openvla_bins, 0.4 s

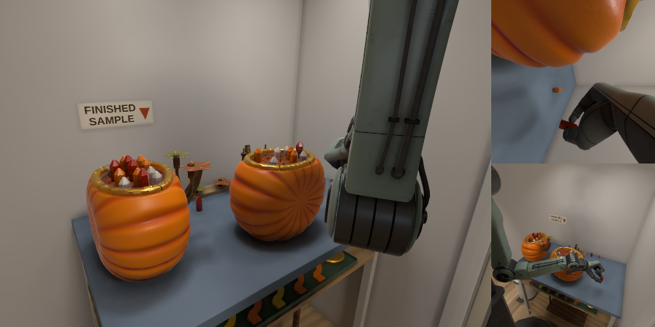R 329 29 865, 57 55 61, -57 -28 78, 5, tips 21 38 149, 21 72 150, 8 53 82, -13 50 72. Base. Camera 414, 2 -95 -31

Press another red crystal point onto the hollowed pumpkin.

161 164 126 152 134 95 0 128 128 128 128 128 128 128 128 128 128 128 128 128 128 128
